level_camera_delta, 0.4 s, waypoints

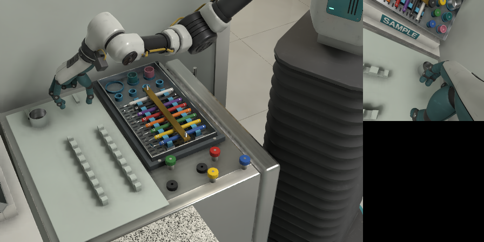R -292 824 1008, 0 100 1, -99 1 -15, 53, tips 15 13 124, 24 81 125, 7 82 125, -10 40 66, -22 39 60. Base. Camera 901, -1 67 75, 100 1 0

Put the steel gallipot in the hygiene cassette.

R388507497499520500503t500499500i500501500m500501500r500500500l500500500 B500500500
